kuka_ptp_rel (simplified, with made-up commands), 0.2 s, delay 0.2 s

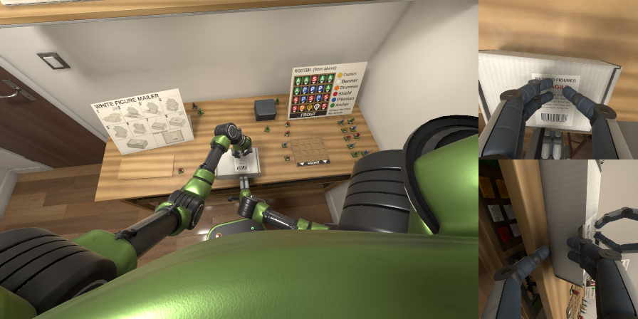R joints -51 -25 97 -19 -63 66, 357 -94 40, 86 -11 -50, 50 -6 87, 27, tips 0 -23 146, 12 22 147, -12 22 147. L joints -33 19 69 37 -72 108, 492 -114 88, 1 2 -100, -14 -99 -2, 13, tips 0 15 146, 12 -16 147, -12 -14 147. Torso joints 787. Base. Head -12 66. Camera 89 -13 949, 40 -9 -91, -21 -98 0

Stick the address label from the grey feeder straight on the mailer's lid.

R: GRIP(26.8)
L: PTP_REL {A1 -0.52, A2 -1.48, A3 2.07, A4 -0.23, A5 -0.17, A6 0.80}
L: GRIP(17.4)
